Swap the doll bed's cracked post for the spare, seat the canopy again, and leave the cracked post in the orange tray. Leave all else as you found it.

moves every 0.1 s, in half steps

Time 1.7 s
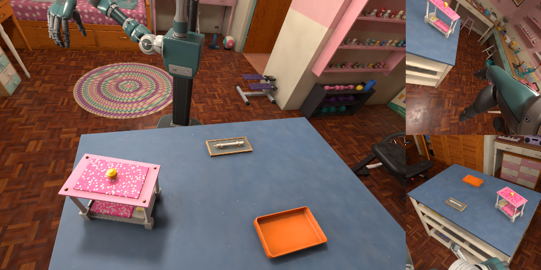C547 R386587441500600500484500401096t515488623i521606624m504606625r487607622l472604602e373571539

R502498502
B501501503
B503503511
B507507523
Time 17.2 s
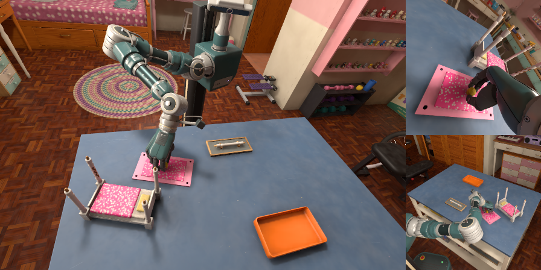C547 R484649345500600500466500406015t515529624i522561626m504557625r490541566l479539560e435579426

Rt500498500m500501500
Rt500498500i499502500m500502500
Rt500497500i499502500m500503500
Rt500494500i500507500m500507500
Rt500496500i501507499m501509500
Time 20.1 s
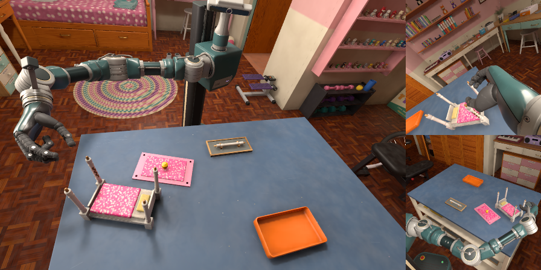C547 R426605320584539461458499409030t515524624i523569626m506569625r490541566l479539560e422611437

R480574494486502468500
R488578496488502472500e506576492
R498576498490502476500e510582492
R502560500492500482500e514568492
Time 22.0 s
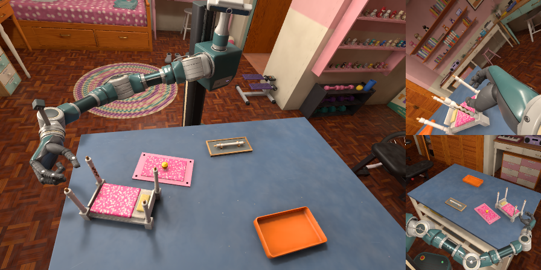C547 R423625319590510457457501410030t515524624i523569626m506569625r490541566l479539560e424633437

R516500514t500502500i500499500m500499500r500500499e500516512
R528502526t501506499i500496499m500497499r500500498l500500499e498526528
R536502530t500501500i500499500m500499500r499500500l500500499e498526534
R540504524t500505499i500497499m500498499r500500499
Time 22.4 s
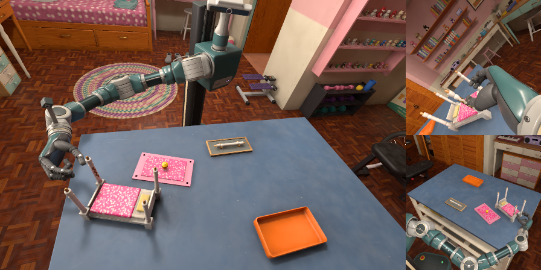C547 R427625323590510457456500410024t515528624i523567625m506567625r490540565l479539559e423637443

R540506510t500499500i500501500m500500501r500500501l500500501
R538506500
R532506492t500497501
R526506492
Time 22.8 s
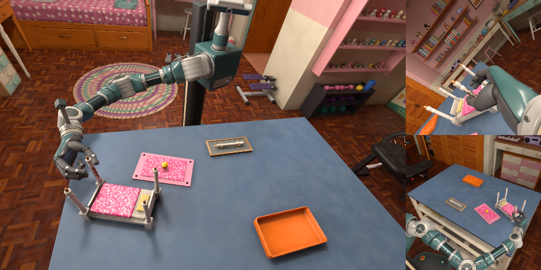C547 R435627323590510457456500410025t515527624i523567625m506567626r490540566l479539560e423639446

R516502494
hold
hold
hold
Rt500504500i500499501m500497500
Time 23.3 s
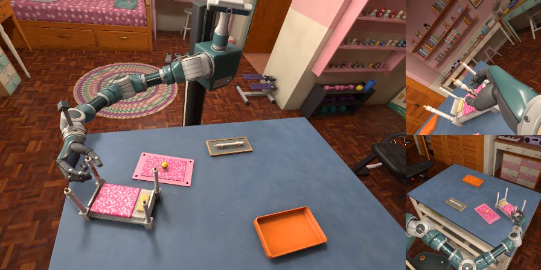C547 R436627323590510457457500410026t515526625i523567625m506567626r490540566l479539560e423639445

Rt500506500i500496501m500494500
Rt500506500i500495500
Rt500505500i500493500m500494500
Rt500505500i500493500m500494500
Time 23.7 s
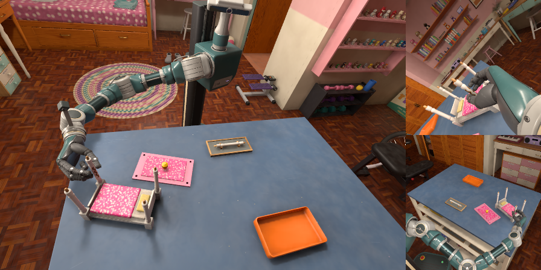C547 R436627323590510457457500410014t515532625i523562626m506561626r490540566l479539560e423639445

Rt500505500i500494500m500494500
Rt500501500i500493500m500499500
Rt500502499i500497499m500498499
Rt500508498i499497499m500496498r500500499l500500499
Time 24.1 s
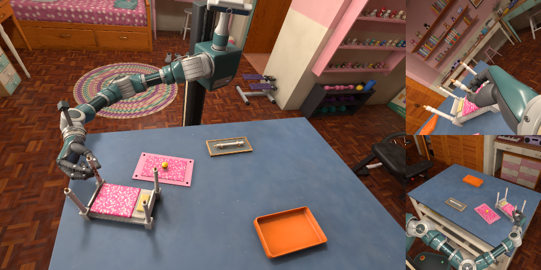C547 R436627323590510457457500410009t515533625i524556626m506558626r490540566l479539560e423639445

Rt501513496i499496498m500494497r500500497l501500497
Rt501515495i499495497m500494497
Ri499494497r500500497l501501497
Rt501512496r500500497
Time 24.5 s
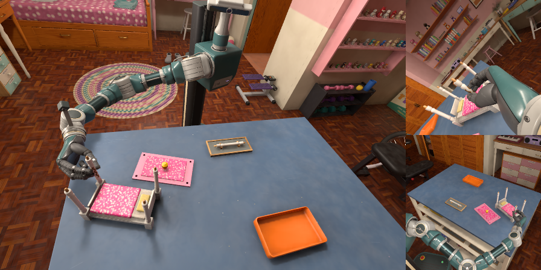C547 R436627323590510457457500410007t515535624i524557625m507557626r490540563l479540557e423639445

Rm499493497r500500497l500500498
Rr500500497l500500498
R502496502
R502482502r500501497l500501498
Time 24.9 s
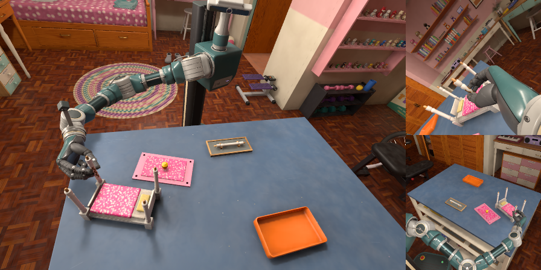C547 R436627323590510457457500410007t515535624i524557625m507557625r490540560l479540554e423639446

R502466502
R502450502
R502438502500500502500r499501498l500501498
R502418500500496510500
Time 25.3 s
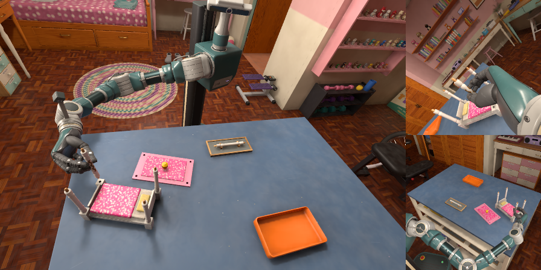C547 R436618323590511457457500410007t515535624i524557625m507557625r490541557l478541552e422634445

R504402500500492518500
R514394498498490524500
R528398496498490528500
R558424491498488532500
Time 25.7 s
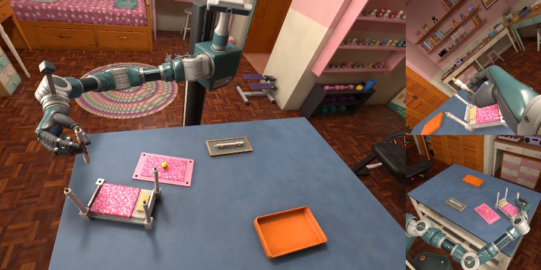C547 R439597322589525463463493407007t515535624i524557625m506557625r490542556l478542551e422622438

R586456483498486534500
R606480479498486534500
R612494479498488534500
R614502479498488532500
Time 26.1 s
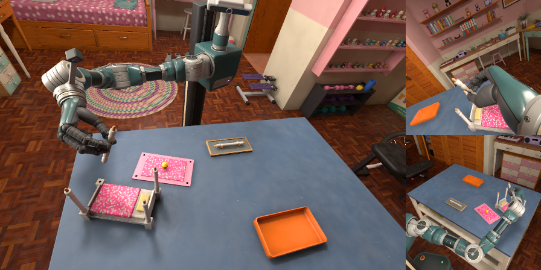C547 R459593318583547471476484404007t515535624i524557625m506557625r490542556l478542551e425616429

R614508479498488532500
R612512479500488530500
R612516481500488530500
R612518481498488530500
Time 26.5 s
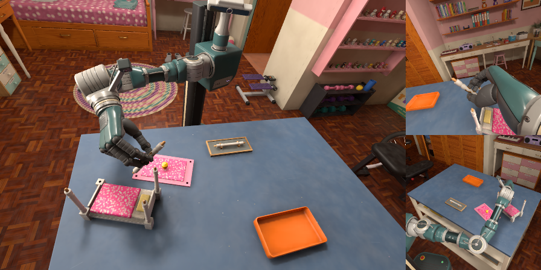C547 R483596314573564478489479403007t515535624i524557625m506557625r490542556l478542551e430613418

R612520481498488528500
R612520481500490528500
R612522481500490528500
R612522483498488528500
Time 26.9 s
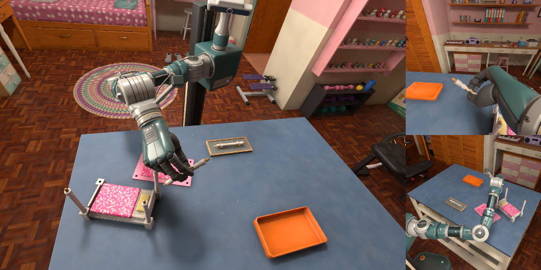C547 R506602310560578483502477403007t515535624i524557625m506557625r490542556l478542551e441612405

R610524483498488528500e565488443
R610524483498490528500
R608522483498490528500
R610528481498490526500
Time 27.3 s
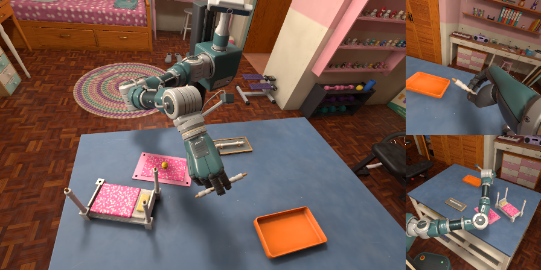C547 R529608306543589486515478404007t515535624i524557625m506557625r490542556l478542551e456609392

R610530481498490526500
R610530483498490528500
R608530483498490528500
R608534483498490526500
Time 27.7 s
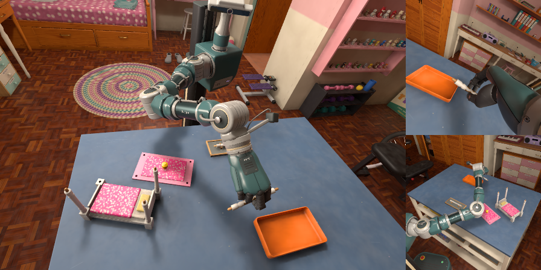C547 R552615302526596488527481406007t515535624i524557625m506557625r490542556l478542551e476606383

R606538483498490526500
R604542485498490526500e612486483
R602546485498490526500e618486491
R598550485498490524500
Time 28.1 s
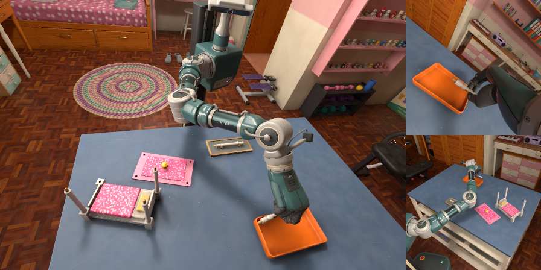C547 R574624298507599489537487408007t515535624i524557625m506557625r490542556l478542551e501604379

R590558487498492520500
R568562491498494516500
R546560495498496512500
R522550498
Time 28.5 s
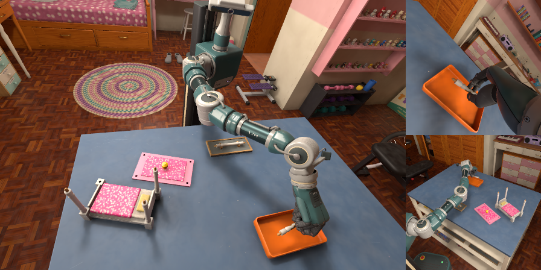C547 R589637295495599488543492410007t515535624i524557625m506557625r490542556l478542551e521606381

R510538500
R500520502498500500500
hold
R500498504t502513496i499494498r500501500
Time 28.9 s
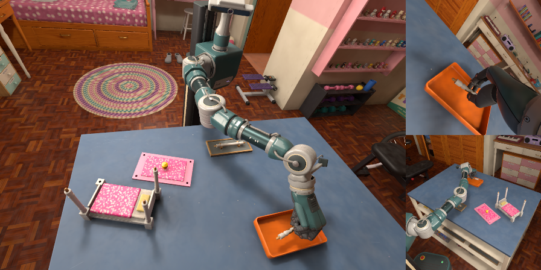C547 R590643295494599487544491410007t515535624i524557625m506557625r490542556l478542551e522608381

hold
hold
R500504504
R500508504
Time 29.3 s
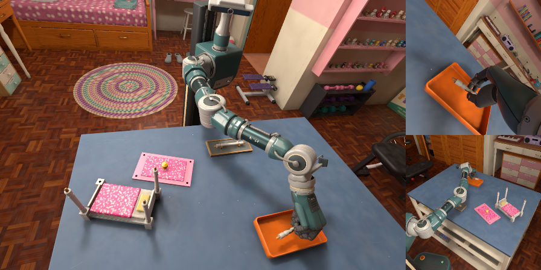C547 R590643295495599487544491411007t516535624i524557625m506557625r490543556l478542551e522609381

R500510504
R500508504
R500508504
R498508502
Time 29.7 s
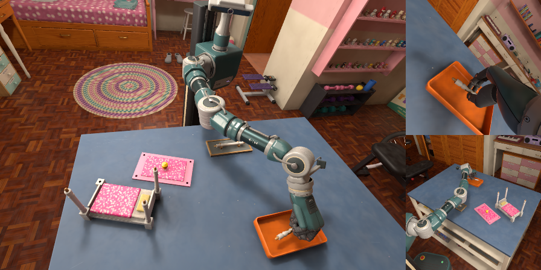C547 R590646295495599487544491411007t516535624i524557625m506557625r490543556l478542551e522610380

R498510502
R500510504
R500510504
R500508504
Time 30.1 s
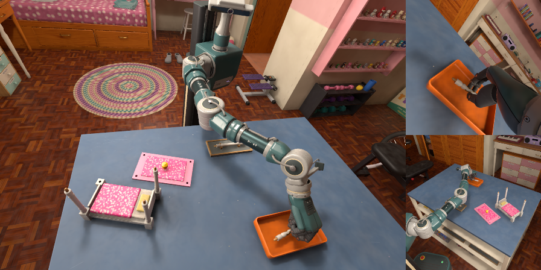C547 R590648295495599487544491411007t516535624i524557625m506557625r490543556l478542551e521611380

R498508504
R500508504
R500510502
R500510504
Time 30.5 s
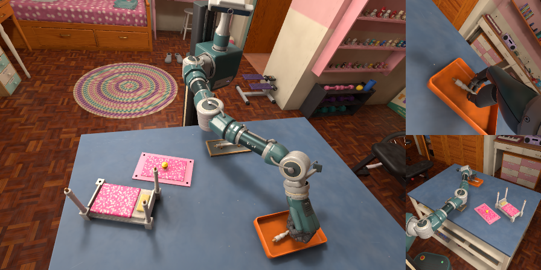C547 R590650295495599487544491411007t516535624i524557625m506557625r490543556l478542551e521612380

R500510504
R498508504
R500498504
hold
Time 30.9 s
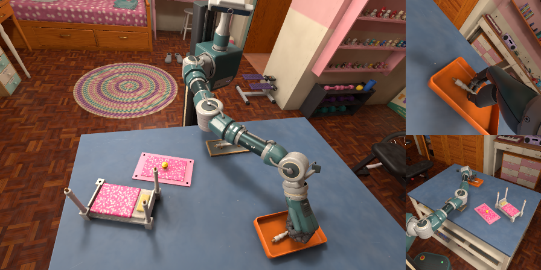C547 R590651295495599487544491411007t516535624i524557625m506557625r490543556l478542551e521613380

hold
hold
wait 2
Rt500510497i499495499m500495498
Rt500504499i500498499m500498499
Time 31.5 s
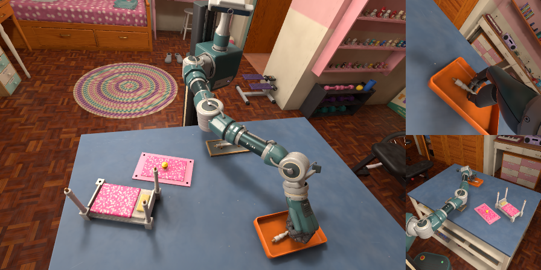C547 R590651295495599487544491411007t516535624i524557626m507557625r490543556l478542551e521613380

Rt500499500i500501500m500501500
Rt500499500
Rt500498500i500502500m500502500
Rt500498500i500502500m500502500
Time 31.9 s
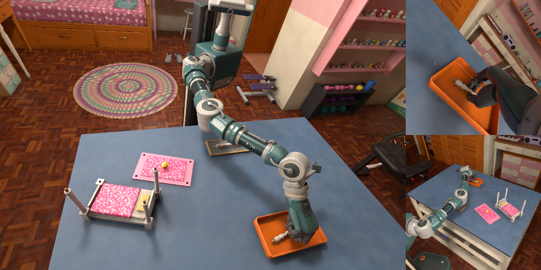C547 R590651295495599487544491411010t516533625i524559626m507559626r490543556l478542551e521613380

Rt500495500i500505500m500506500r500500501l500500501
Rt500491500i500507500m500508500r500499502l501498503
Rt500490500r500498506l501498505
Rt499492500r500499504l500499503
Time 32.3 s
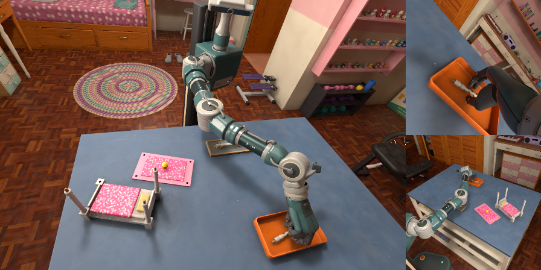C547 R590651295495599487544491411025t516527624i524566626m507567626r490541559l479540554e521613380

Rt499494500l500500502
Rr500500502l500500502
R500498504t500498500
R500480504t500499500r500500502l500500502
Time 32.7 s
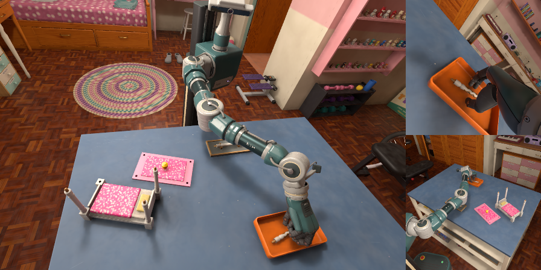C547 R590651295495599488544491411030t515522624i524567626m507568626r490541563l478540557e521613380

R500458504t500501500r500500502l500500502
R498434506500500500500t500503501r500500502
R496424512500502500500t500504501r500500502l501500501
R482438532500504500500t500503500
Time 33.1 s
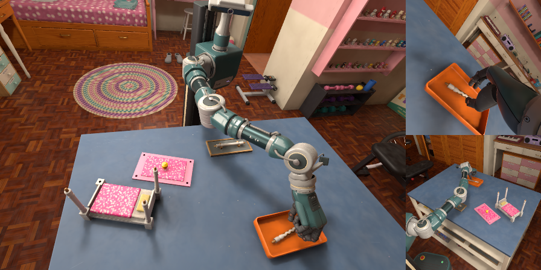C547 R590639296494599488543491410028t515524625i524567626m507568626r490541565l478540559e522607381

R465464558502504500500r500499501l501499501
R451482573502506502500e404502489
R447490583502506502500e402500495
R447492591502506502500
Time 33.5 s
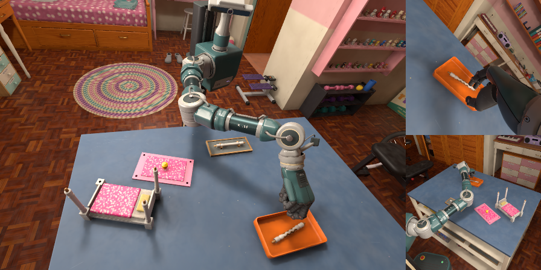C547 R581634309494599488540492409026t515526624i524567626m507568626r490540566l479539560e503607378

R445496593502506500500
R445498593502506500500
R443500591504506502500
R445500593504506502500e432500515
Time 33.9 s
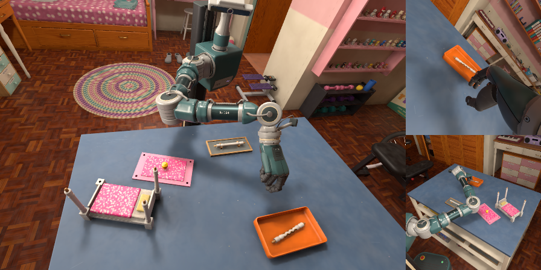C547 R569633328493599489536492407026t515526624i524567626m507568626r490540566l479539560e485608380

R445500593502506502500
R443500593502506502500
R445500591504506502500
R445502591504506502500
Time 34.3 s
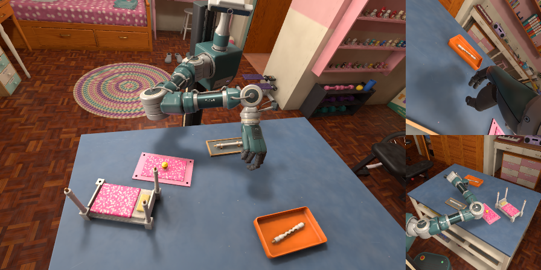C547 R557633348493599490531493405026t515526624i524567626m507568626r490540566l479539560e471609384

R445502591502506502500
R445504591502506502500e446498525
R447504589504506500500
R451504583504506500500
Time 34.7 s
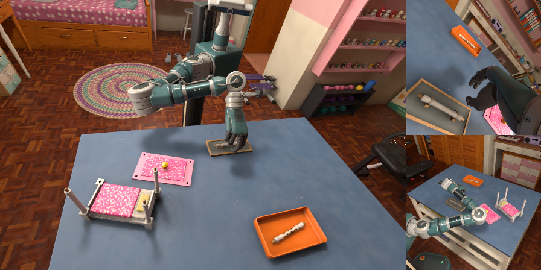C547 R545634366492599491527493404026t515526624i524567626m507568626r490540566l479539560e461609389

R459506572502506502500
R467508556502504502500
R478510540502504502500
R486510524
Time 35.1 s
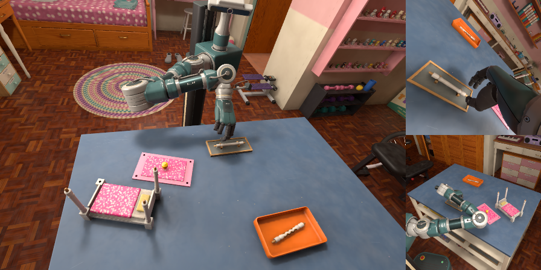C547 R537635378491599492524494403026t515526624i524567626m507568626r490540566l479539560e455609392

R496506512
hold
hold
hold
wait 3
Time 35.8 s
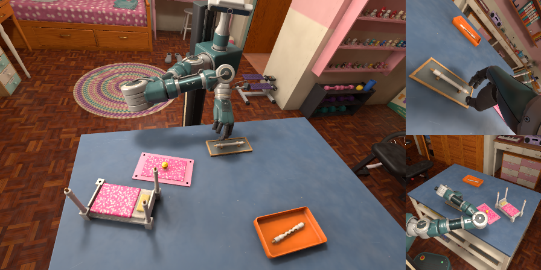C547 R536636379491599492523495403026t515526624i524567626m507568626r490540566l479539560e455609393

R520506502
R540514500500498500500
R556522499
R560526499500498500500
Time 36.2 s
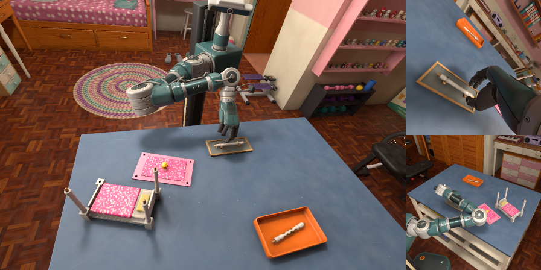C547 R544639379491599493524495403026t515526624i524567626m507568626r490540566l479539560e462610388

R550532501e542506478
R534538502498498500500e522506488
R516536502
R506528502
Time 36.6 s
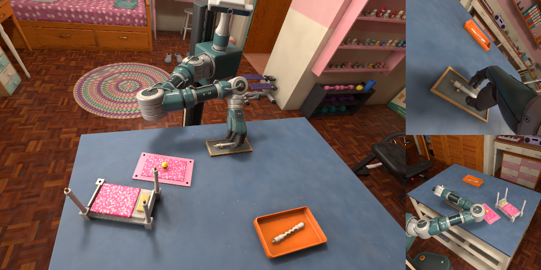C547 R551647379491599492526495404026t515526624i524567626m507568626r490540566l479539560e469611385

R500516502
hold
hold
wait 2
R500502502
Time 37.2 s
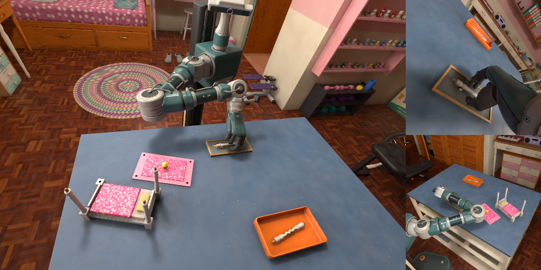C547 R551649379491599492526495404026t515526624i524567626m507568626r490540566l479539560e469612385

R500504502
R500506502
R500504504
R500504504
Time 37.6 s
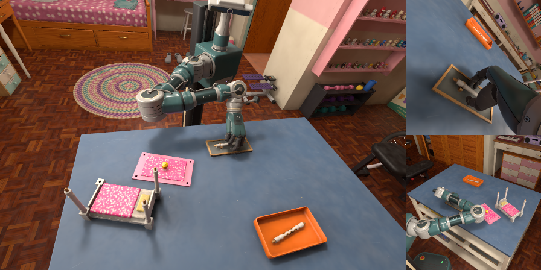C547 R551650379491599492526494404026t515527624i524567626m507568626r490540566l479539560e469612385

R500498502
hold
hold
hold
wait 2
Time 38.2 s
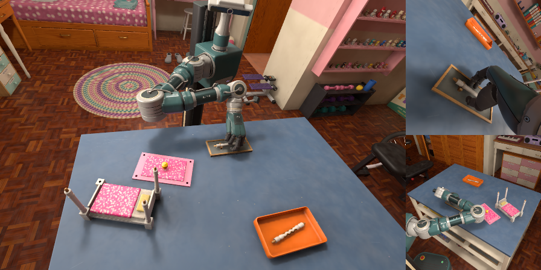C547 R551650379491599492526495404026t515526624i524567626m507568626r490540566l479539560e469612385

R502496504t500505500i499494500m499494500
R502492504
Ri500494500m500494499
Rt500504500i500494499m500494499
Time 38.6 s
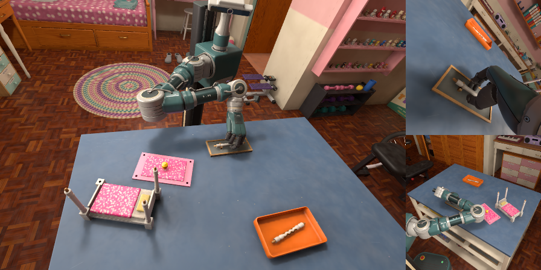C547 R551649379491599492526495404014t515531624i524560626m506561625r490540566l479539560e469612385

Rt500504500i500494500m500494500
Rt500504500i500495500m500495500
Rt500499500i500501500m500498500
Rt501504499i499498499m500499499l500500499
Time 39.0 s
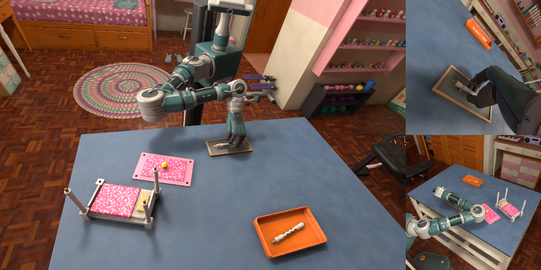C547 R551649379491599492526495404010t515532625i524557626m506557626r490540566l479539560e469612385

Rt501509497i499496498m500497498r500500497l500500498
Rt501513496i499494498m500496497l501500497
Rt501511497m500495498r500500497
Rt501511497i499494498r500500497l501501497
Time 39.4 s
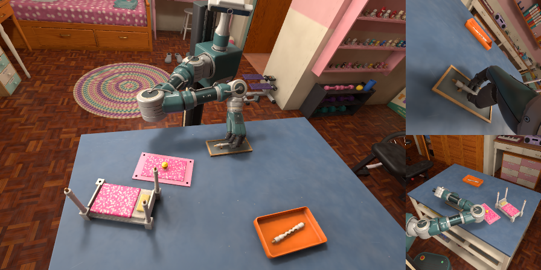C547 R551649379491599492526495404007t515534624i524557625m507557625r490540563l479539557e469612385

Rr500500497
Rr500500497l500500498
Rm499494497r500500497l500500498
hold
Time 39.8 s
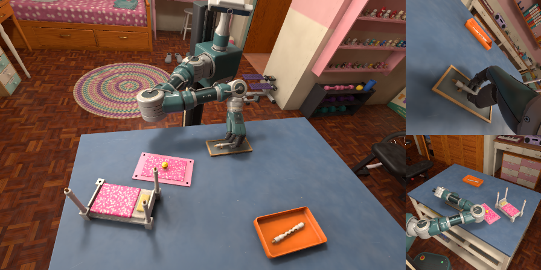C547 R551649379491599492526495404007t515534624i524556625m506557625r490540559l479539554e469612385

R500494502r500501498l500501498
R500474502
R498454502500500496500
R488438500500504488500m500495498r500501499l500501499
